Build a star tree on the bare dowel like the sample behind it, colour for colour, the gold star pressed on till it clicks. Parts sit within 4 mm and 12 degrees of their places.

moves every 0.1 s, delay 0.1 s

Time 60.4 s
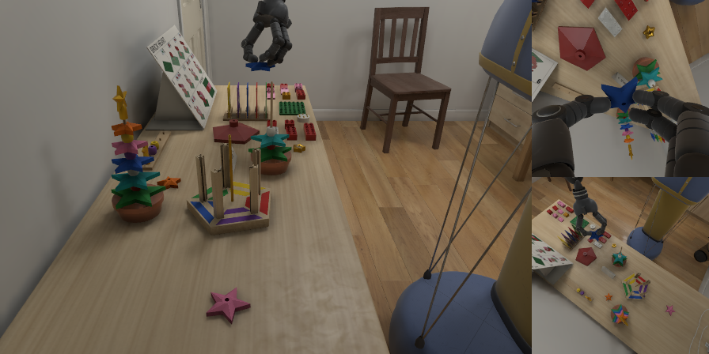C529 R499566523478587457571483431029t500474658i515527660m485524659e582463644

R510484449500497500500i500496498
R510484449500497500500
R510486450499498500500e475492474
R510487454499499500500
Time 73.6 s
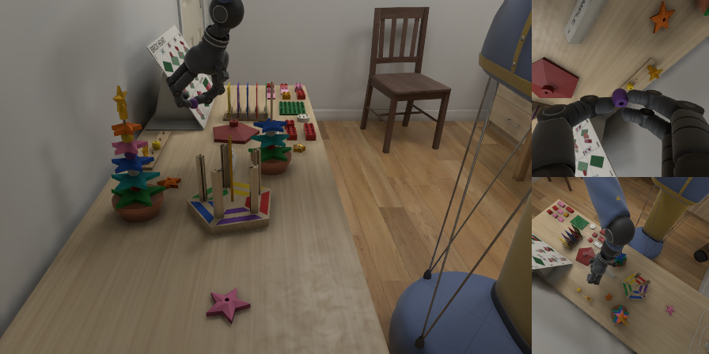C529 R457585499458588520427480435013t500481659i515518660m485514659e534460570

R538477487500481499500e512481526
R539478487500481499500
R539478488500481499500e512494530
R538478488500481499500e512497530
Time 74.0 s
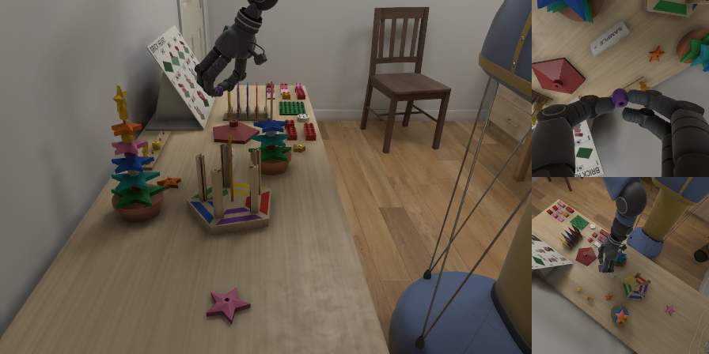C529 R474575494454588507448480417013t500481659i515518660m485514659e540452582

R538479489500481499500e513493526
R539480489500481499500e514490524
R541480489500483499500
R542479490500486499500
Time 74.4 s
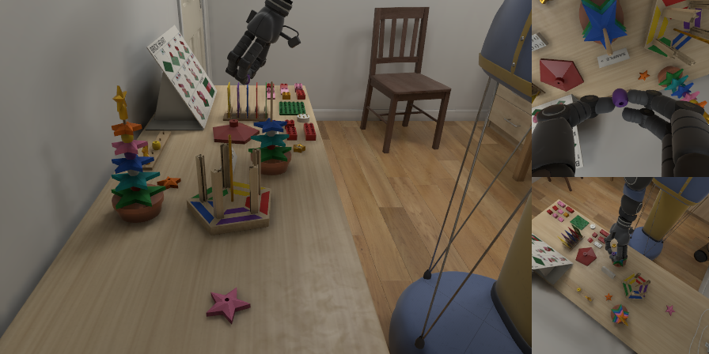C529 R491566490454589495473480406013t500481659i515518660m485514659e546447593

R536483492500490499500
R526488495500495499500e506492506
R515497496
R506504497
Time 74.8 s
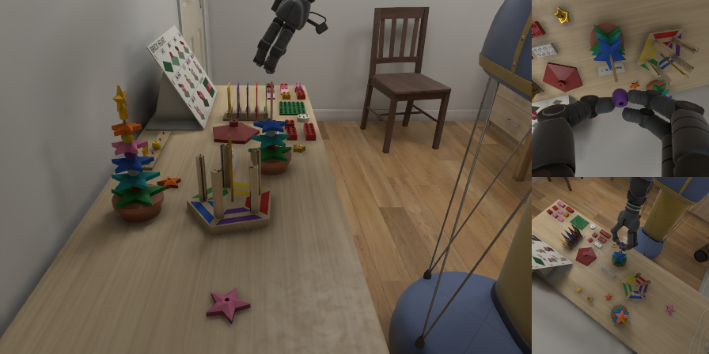C529 R503561488455589490481480404013t500481659i515518660m485514659e548443595

R502505498
R501502499
hold
hold
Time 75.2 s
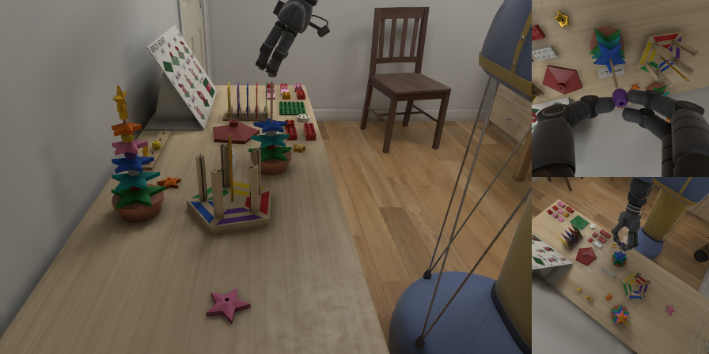C529 R503563488455589490481480404013t500481659i515518660m485514659e548444595

hold
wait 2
R500499498
hold
hold
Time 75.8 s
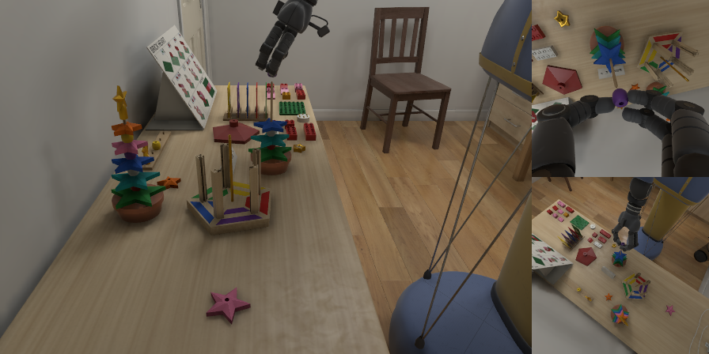C529 R503563488455589490481480404013t500481659i515518660m485514659e548444595

R501502500
R500506501
R500509501
R501510500
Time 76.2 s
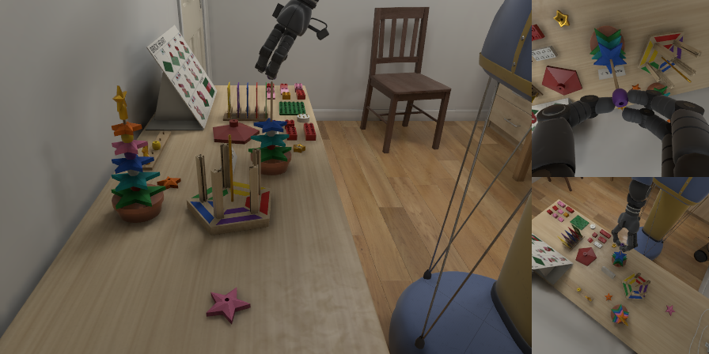C529 R502566488455589490481480404013t500481659i515518660m485514659e547446596

R501514499
R501519499e496514500
R501524499
R501526499
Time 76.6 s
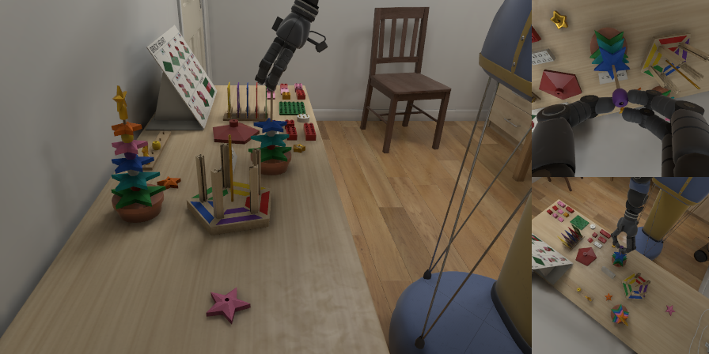C529 R502574488456589490481480404013t500481659i515518660m485514659e545452595

R501529499
R500528499e495522500
R501525499
R501520499
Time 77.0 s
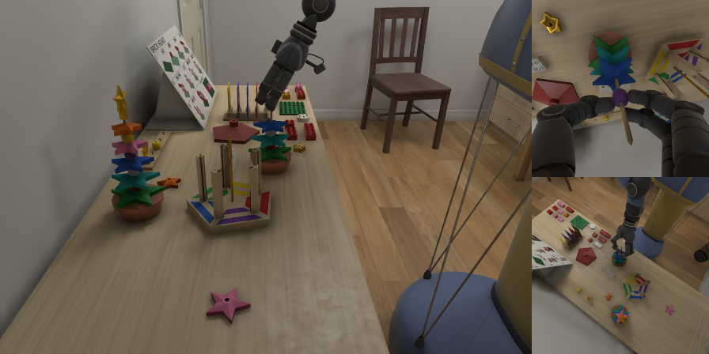C529 R502587488455589490481480404013t500481659i515518660m485514659e543461594

R501515500
R501508499
R501503499
hold
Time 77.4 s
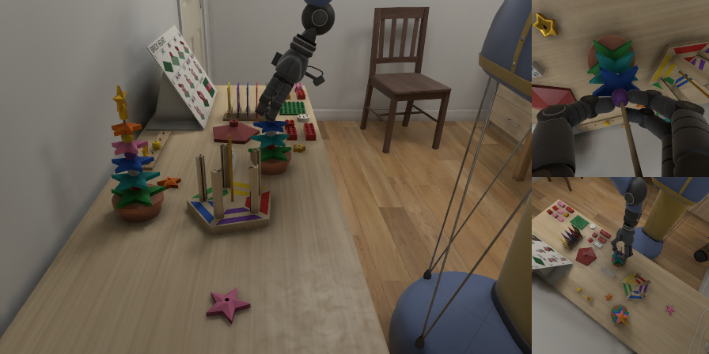C529 R502592488455589490481480404012t500481659i515518660m485514659e542465594

hold
Rt500502499
Rt500501500i500499500
Rt500499500i500501500m500501500
Rt500498500i500502500m500503500
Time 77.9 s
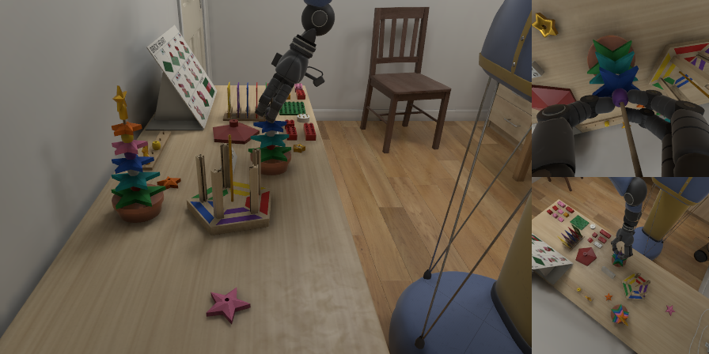C529 R502592488455589490481480404013t500481659i515519661m485514659e542465594

Rt500496500i500503500m500504500
Rt500495500i500504500m500505500
Rm500506501
Rm500505501
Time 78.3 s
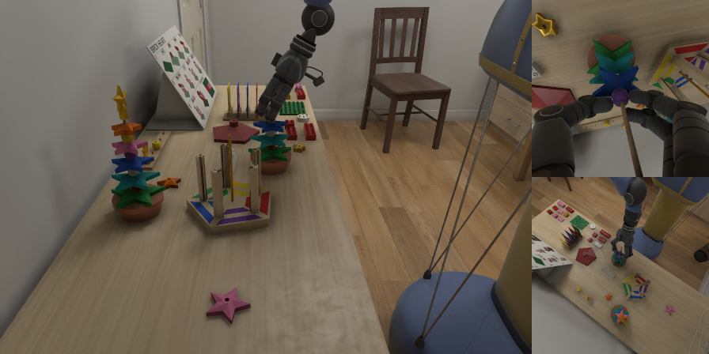C529 R502592488455589490481480404020t500477659i515522661m485517659e542465594

Ri500500499m500504501
hold
hold
Rt500501500
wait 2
R501491499
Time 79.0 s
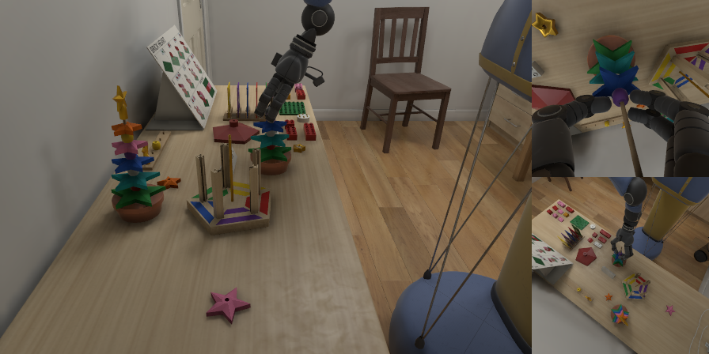C529 R502592488455589490481480404025t500476659i515523660m485523660e542465594

R501481499
R501471499e505479502
R502464499
R502459498
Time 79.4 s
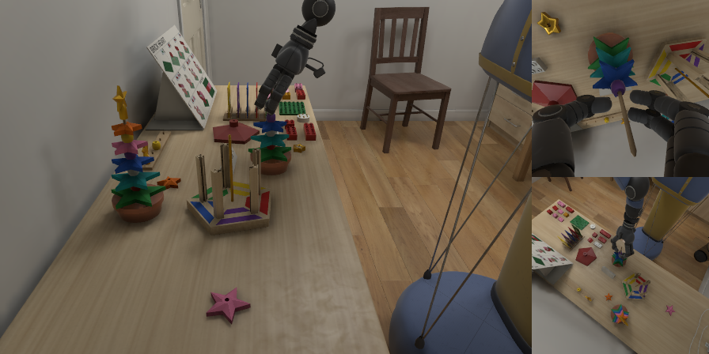C529 R502583488455589490481480404024t500476659i515523660m485523660e544456595

R501457498e510472506
R500459499
R501464499
R501473498
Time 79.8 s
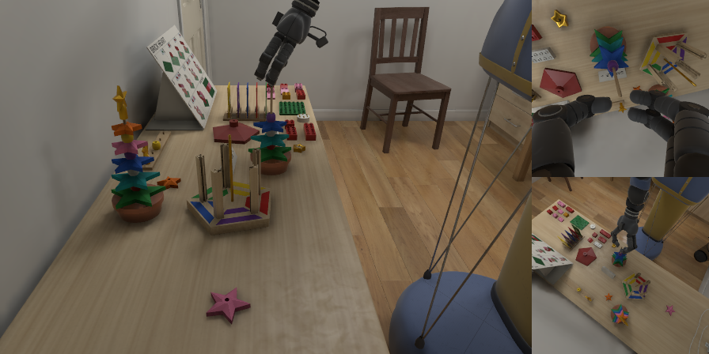C529 R503565488455589490481480404024t500476659i515523660m485523660e548445596

R501481499
R501490498
hold
R500498499
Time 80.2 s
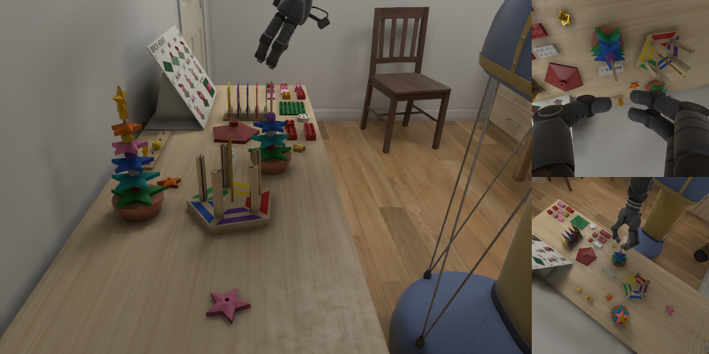C529 R503559488455589490481480404024t500476659i515523660m485523660e549442596

hold
hold
hold
B500500504
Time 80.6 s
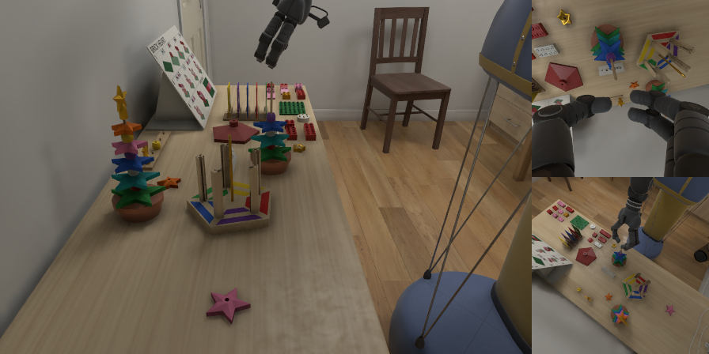C529 R502558488455589490481480404024t500476659i515523660m485523660e549442596

B500500517
B500500534
B500500549
B500500558
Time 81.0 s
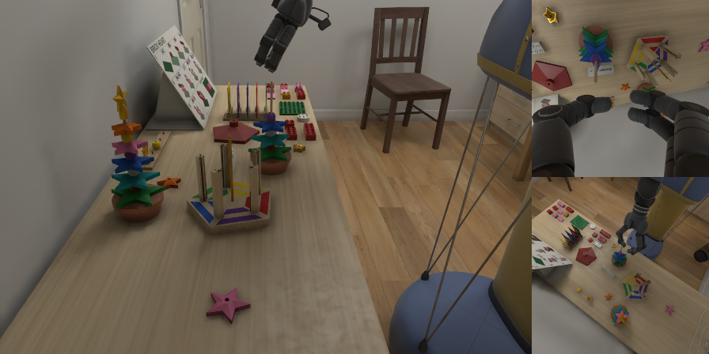C529 R502558471457589486490480402024t500476659i515523660m485523660e538442583

B500500562
B500500561
B500500553
B500500539
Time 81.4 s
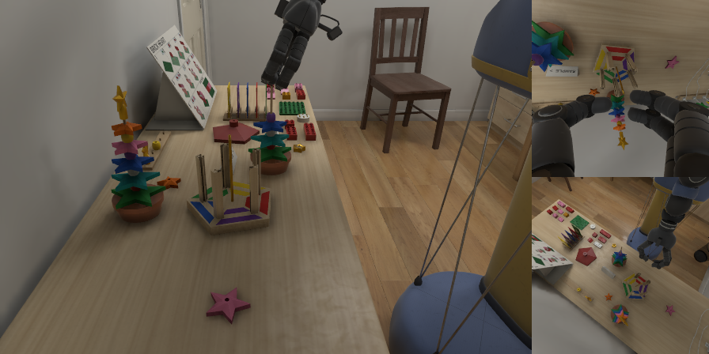C529 R506558439460589479508480402024t500476659i515523660m485523660e521442556

B500500521
hold
hold
hold
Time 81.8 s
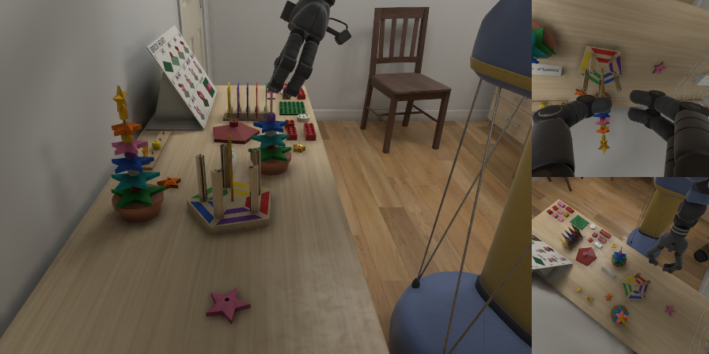C529 R507558433460589477512480403024t500476659i515523660m485523660e518442550

hold
hold
R500504493t500492500i500508500m500508500
R498509487t500488501i500511500m500511500
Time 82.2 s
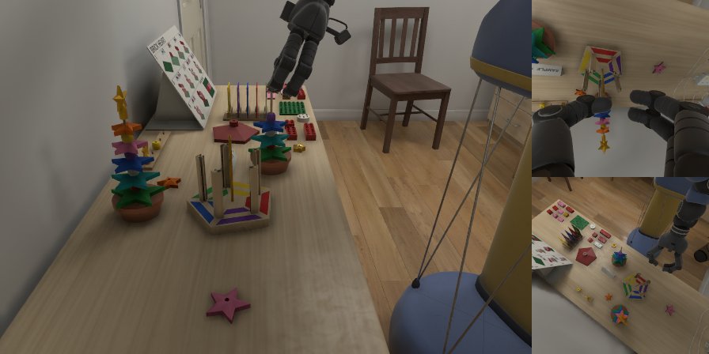C529 R507559432461589477512480403027t500474659i515524660m485524660e518442549

R495517477
R492523469501500499500t500495500
R490528462502498497500e491521464
R488529459503497494500t500500499e492523462
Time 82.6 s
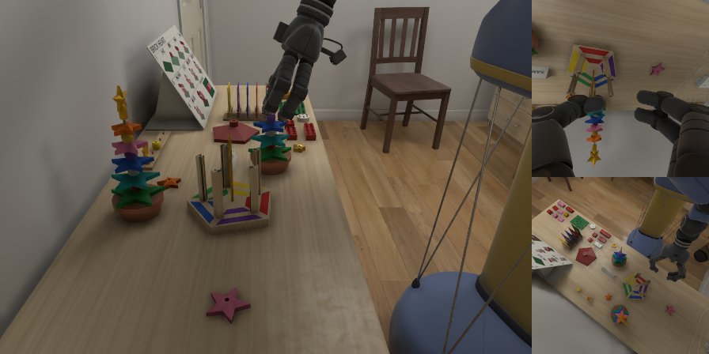C529 R503569419463590478512482402046t500465659i515534660m485533660e514450535

R487529458505496493500e493525458
R487530458506496492500e495525455
R487530458506496491500e498524452
R486530458506495491500e501524449
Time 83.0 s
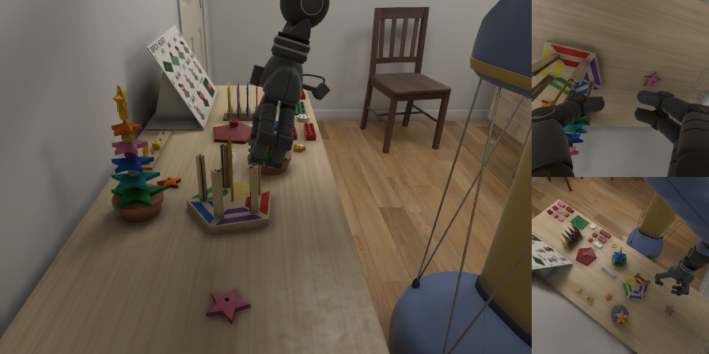C529 R498582403475595484515488402046t500465659i515534660m485534660e513457520

R487531459506495492500e504525446
R487531459506496492500
R487531458506496492500
R488532459506496492500
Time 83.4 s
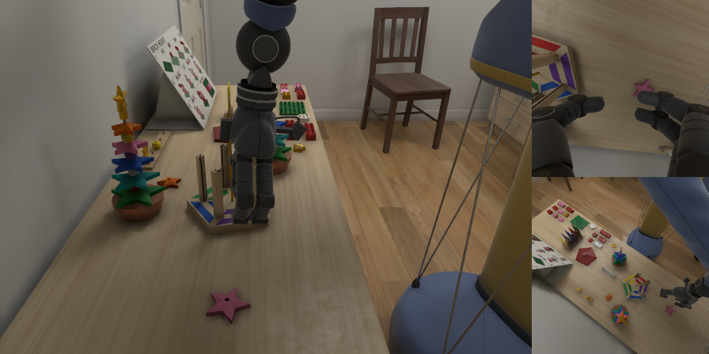C529 R491598383492599494522496402046t500465659i515534660m485534660e516471488

R489532461505496494500
R490531464504497496500
R492526473502498498500
R495520481e517521467
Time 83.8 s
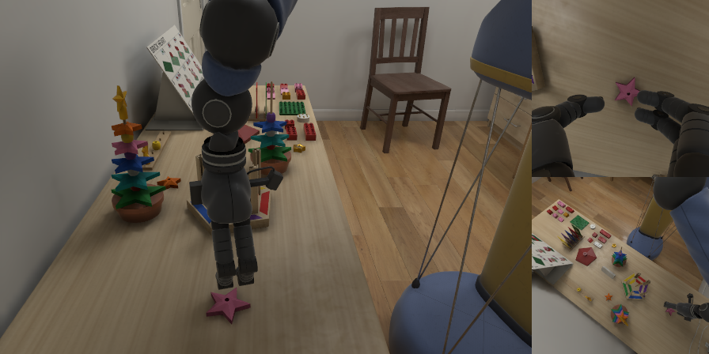C529 R487612367501600500526500403046t500465659i515534660m485534660e526485462

R497515492e510514482
R500511498e504512492
R502508501500500501500e502511497
Re501505497
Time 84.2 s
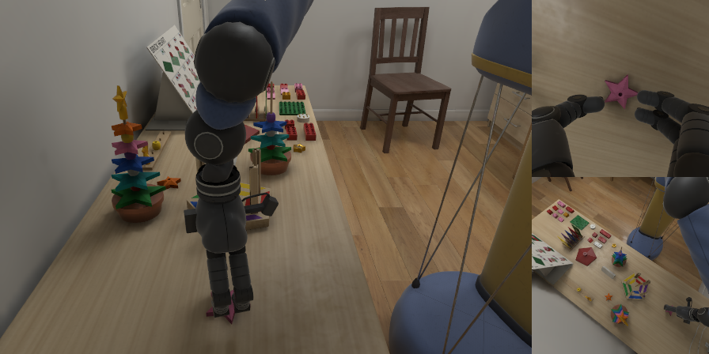C529 R486618365500600500526500404046t500465659i515534660m485534660e528489458

hold
hold
hold
hold
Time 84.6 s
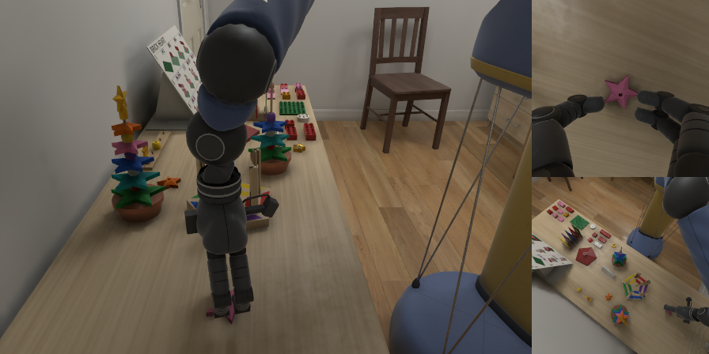C529 R486618365500600500526500404046t500465659i515534660m485534660e528489458

hold
R501499501
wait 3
R502506500
R502514501500499500500
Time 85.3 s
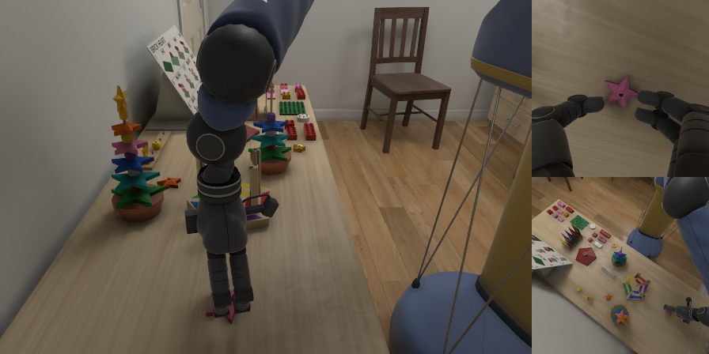C529 R486618365500600500526500403046t500465659i515534660m485534660e528489458

R502517501
R501514500t500503500i500496500m500496500
R501510500t500511500i500488500m500488500
R501507500i500488500m500488500
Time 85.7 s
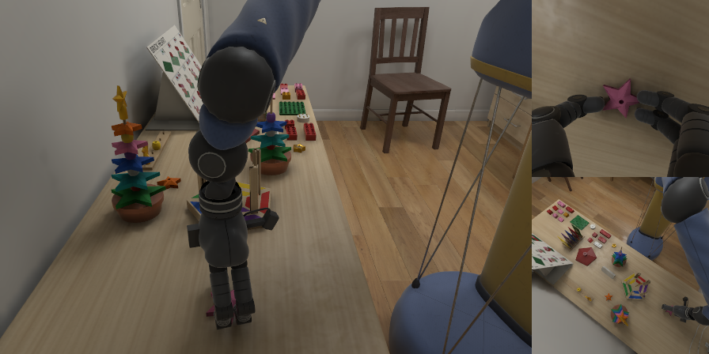C529 R487625365500600500527500404043t500466659i515532660m485532660e529494457

R501503501t500501500i500501500m500500499
Rt500501498i500501499m500501499
Rt500503498i500500499m500500499
Rt500504498i500497499m500497499
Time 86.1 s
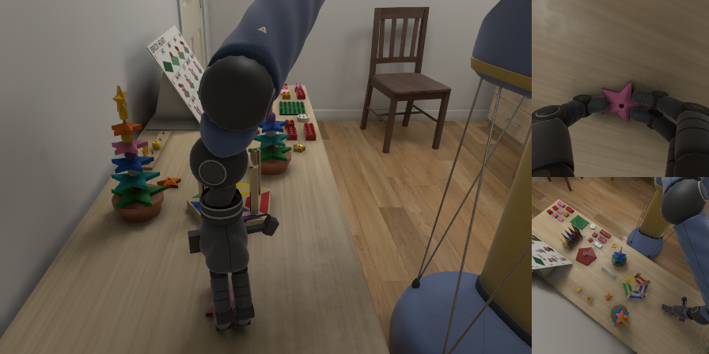C529 R487627365500600500527500404033t500471658i515527659m485527659e529495457

hold
Rt500503499i500498500m500498500
Rt500502499
hold
R501498500
R502491501
R502481503
R504472510
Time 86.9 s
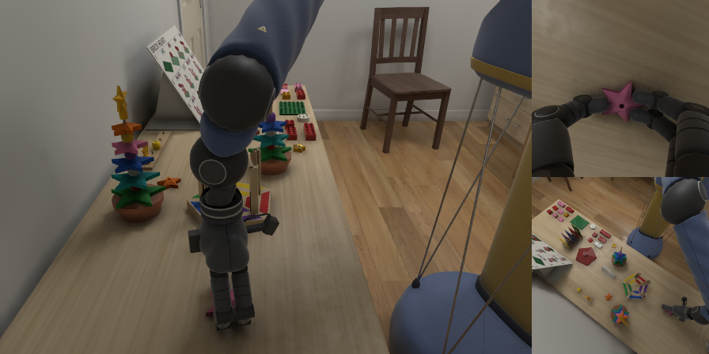C529 R487625366500600500527500404031t500472658i515526660m485526660e528492459

R507467518500499500500e487474523
R507462528500497500500t500503499
R509460534500495499500i500498499m500498499
R510461538501494499500t500504499i500497499
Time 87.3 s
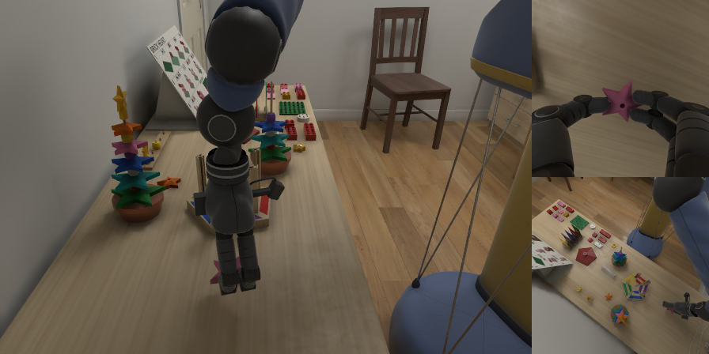C529 R489610375499600500530500405031t500472658i515527660m485526660e520478474

R510463541501493499500m500497499e488468540
R510465542500493499500e489469544
R510467543500493499500e491473545
R510469545501493499500e494475544
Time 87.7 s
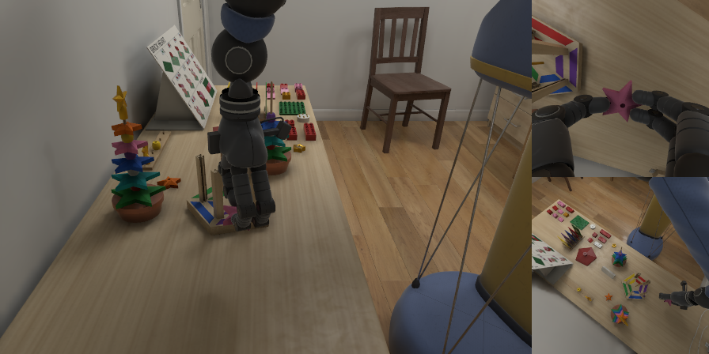C529 R493594393499600499540500408031t500473658i515526660m485526660e515463495

R509470546501493499500e496476544
R509472546501493499500e498477543
R509474547501493499500
R509475548501493499500
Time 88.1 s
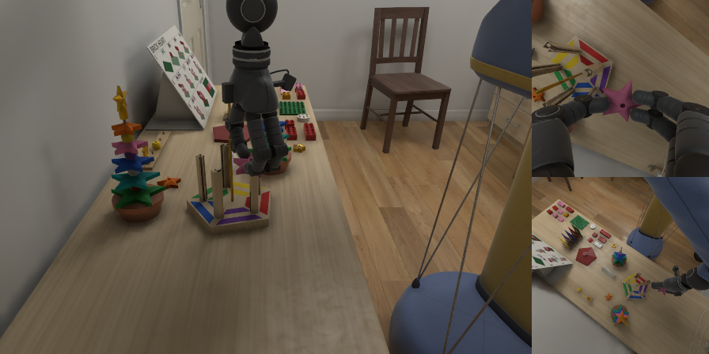C529 R496583411499600499548500412031t500473658i515526660m485526660e514454511

R508476549501493499500
R508477549501493499500e505482546
R508478549501493499500e508481546
R508478549501493499500e509485547
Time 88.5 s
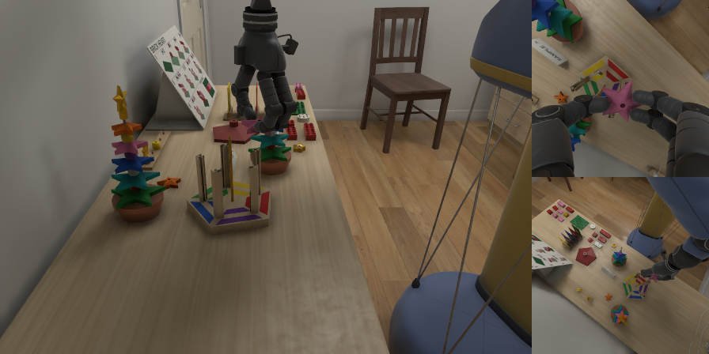C529 R499571435499600499559500419031t500473658i515526660m485526660e516443539

R508479550501493499500e511487548
R507479551501493499500e513487548
R507480551501494499500e515489548
R507479550e517490548
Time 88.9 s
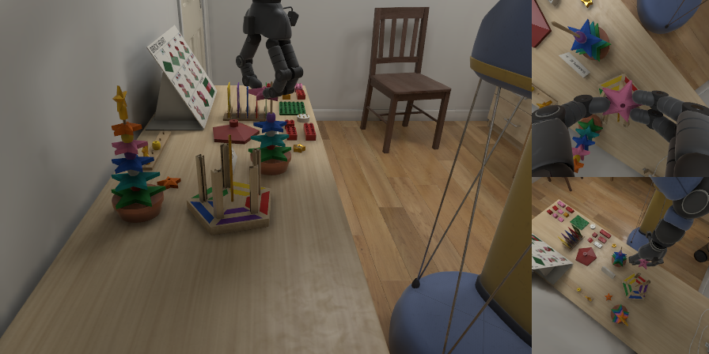C529 R502563458500600499567500426031t500473658i515526660m485526660e523437561

R507479549501498500500e519492548
R506480548e520493546
R505482544e520494542
R504485534
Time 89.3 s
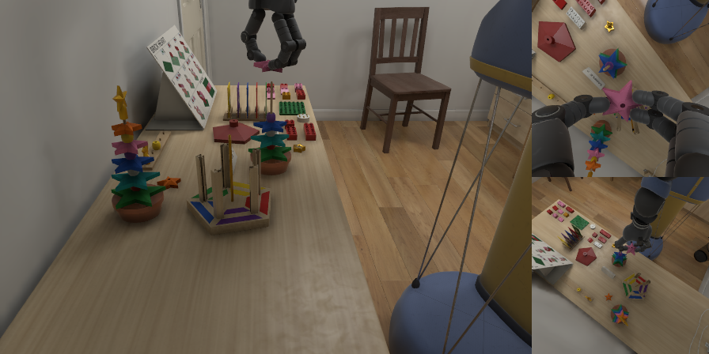C529 R504554480499600499569500427031t500473658i515526660m485526660e532433582

R504491523
R502499511
R501505503
R501504499
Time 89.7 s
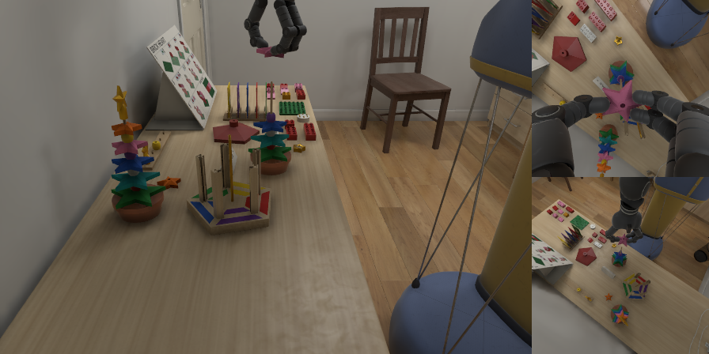C529 R505552489500600500569500427031t500473658i515526660m485526660e534433588

hold
hold
hold
hold
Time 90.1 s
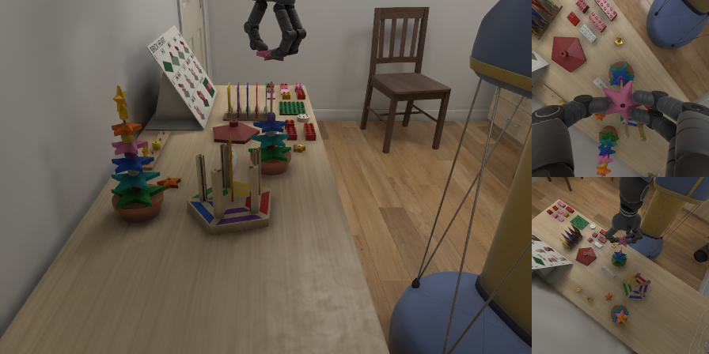C529 R505553489500600500569500427031t500473658i515526660m485526660e534433588

hold
R501499498
hold
hold
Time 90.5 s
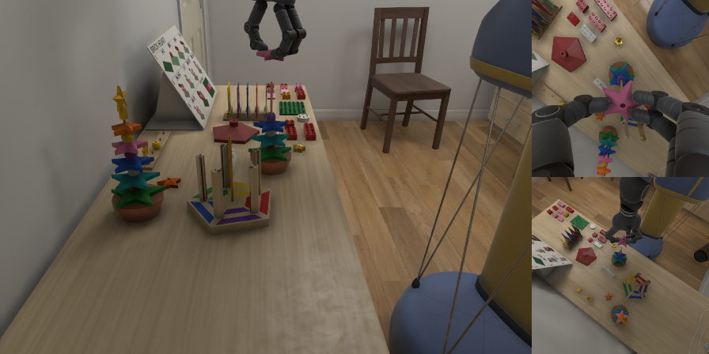C529 R505553488500600500569500427031t500473658i515526660m485526660e534433588

hold
R501500499499500499500
R501501499498500498500
R501502500498501497500
R501504500498501497500
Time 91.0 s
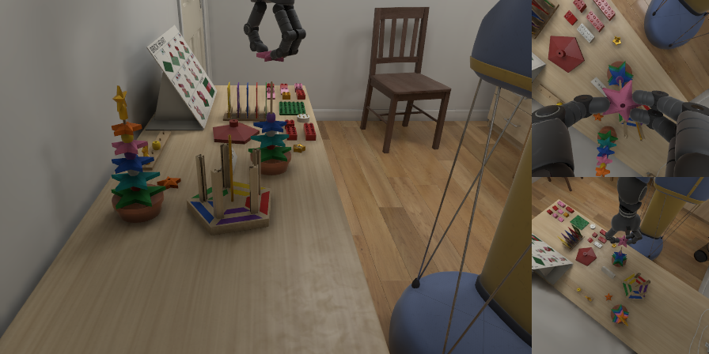C529 R505554488503600498568497427031t500473658i515526660m485526660e534435589

R501511499
R501518499
R501523499e494513499
R501525499e494513499
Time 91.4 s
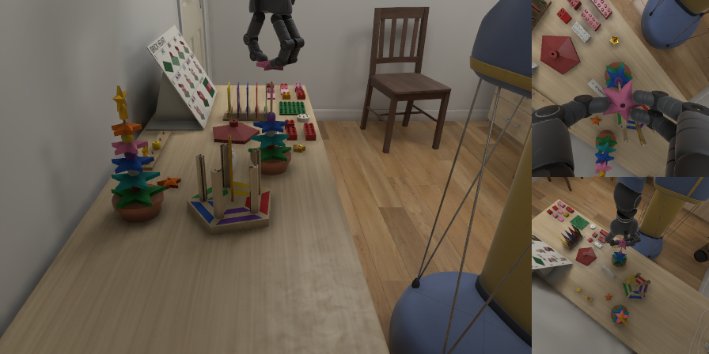C529 R505562488504600497568495427031t500473658i515526660m485526660e532440589

R502520500
R502513499
R502515499
R501521499
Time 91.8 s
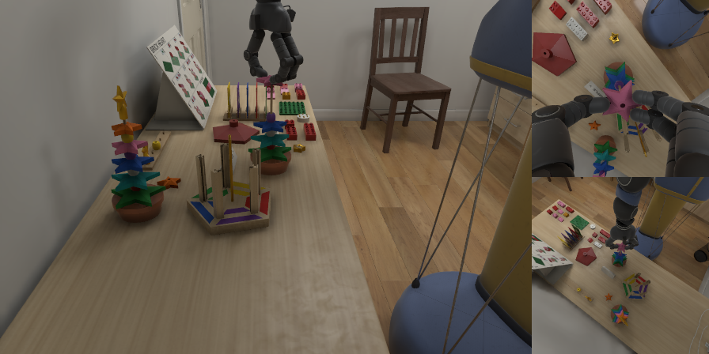C529 R505570488504600497568495427031t500473658i515526660m485526660e530444588

R501525499
R501527500e494516498
R501525500e495514498
R502521499e496513500
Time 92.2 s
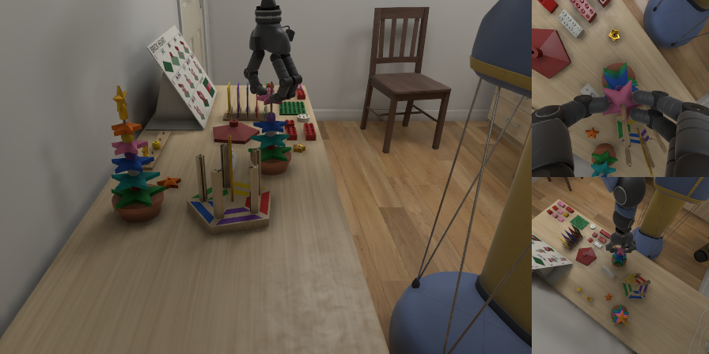C529 R505582489505600497568495427031t500473658i515526660m485526660e527451586

R501514499
R501509499
hold
hold
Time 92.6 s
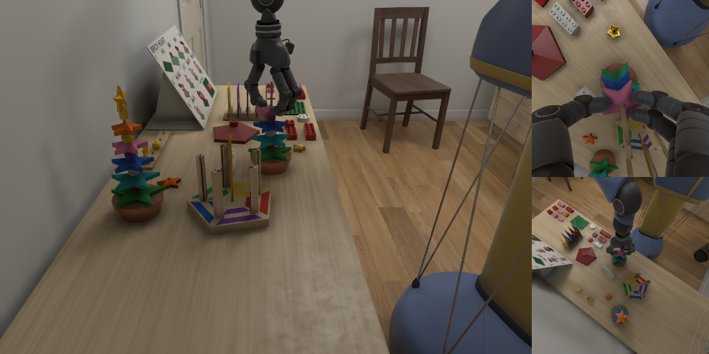C529 R505588488504600497568495427031t500473658i515526660m485526660e526454586

hold
Rt500503499i500498499m500498499
Rt500499500i500501500m500502500
Rt500495500i500505500m500505500
Rt500494500i500506500m500506500
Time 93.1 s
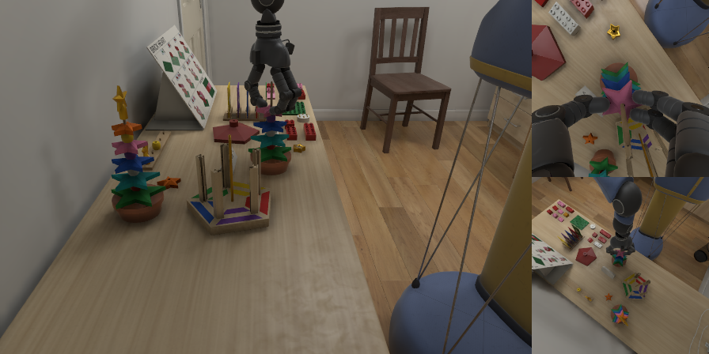C529 R505587488504600497568495427033t500472658i515527660m485527660e526454586

Rm500505500
Rt500497500
hold
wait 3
R501491500
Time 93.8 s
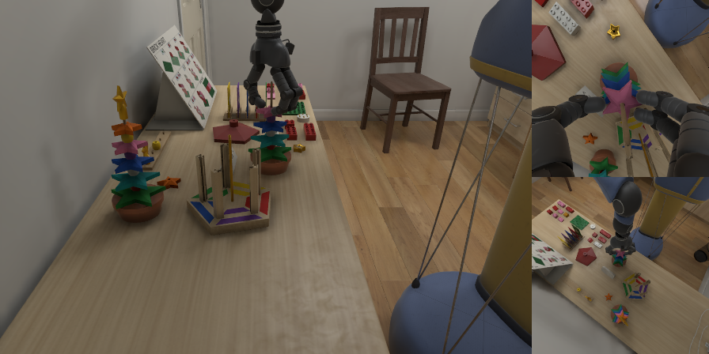C529 R505587488504600497568495427043t500466658i515532660m485532660e526454586

R501484499
R499486495
R495493490
R485498483499499501500
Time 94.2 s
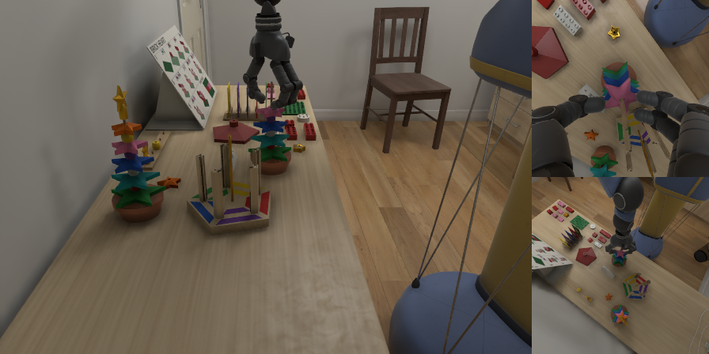C529 R504583487504600497568495427043t500466658i515532660m485532660e526451585

R475502479497498501500e492505485
R464506484495498502500e494508491
R457508493494497504500t500506500i500496500m500496500
R454510504493497505500t500507500i500495500m500495500
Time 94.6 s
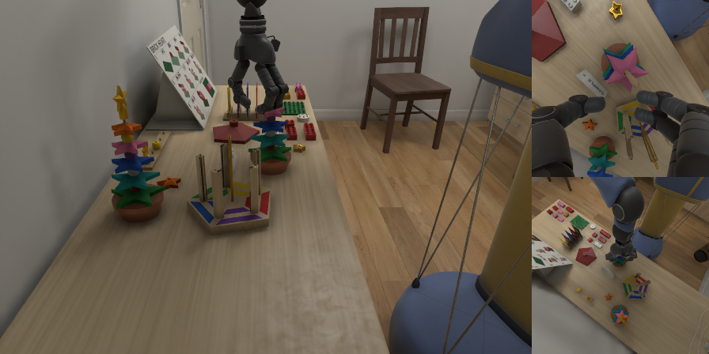C529 R491585480503600492570492429043t500466658i515532660m485532660e524454581

R453512512492497505500
R452512517491497505500t500503500i500495500m500495500e505518519
R454513520492496505500t500502500i500496500m500496500
R455513522492496505500t500497500i500500501m500500501
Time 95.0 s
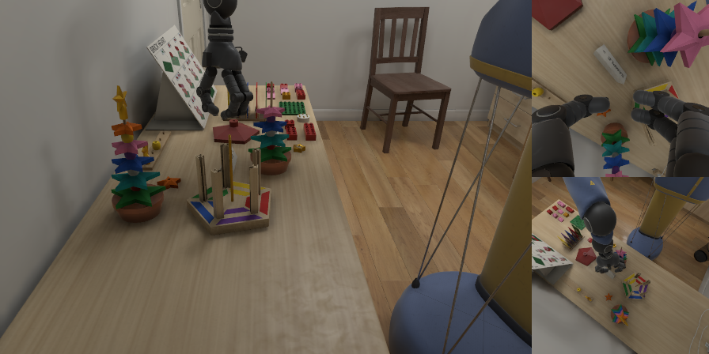C529 R470591485498598480574488434031t500473659i515527660m485526660e525461587

R455514524491497504500t500500499i500499500m500499500
R455515526491497504500t500501500i500499500m500499500
R457516525492497505500t500501499e502521509
R457517525492497504500t500503499i500497499m500497499e500522505
